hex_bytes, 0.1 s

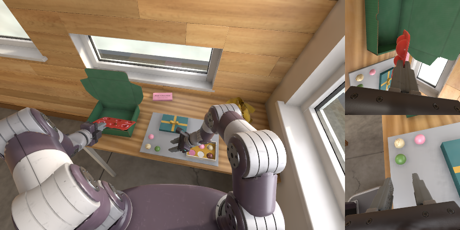R 0 819 400, -67 73 13, 19 0 98, 41. L -344 647 426, 16 57 81, 11 -82 56, 2. Base. Camera 898, 0 80 61, 100 0 0

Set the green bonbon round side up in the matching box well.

8C77F48D18068327F490F800800800800800800FFB800800800
